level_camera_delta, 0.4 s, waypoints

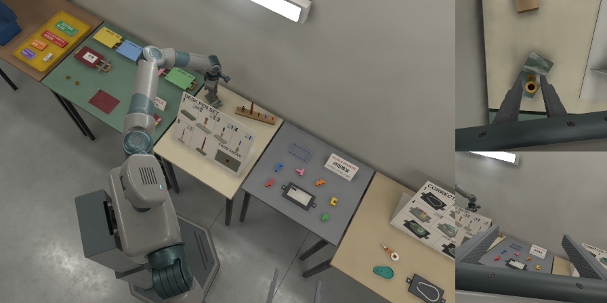R 258 1242 114, 29 7 95, 95 -12 -28, 128. L -40 1671 1119, 1 100 0, -35 0 -94, 36. Base. Camera 1738, 2 91 42, 100 -2 0

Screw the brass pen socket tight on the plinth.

R500500500500500500500 L500500500500502500464 B500500500
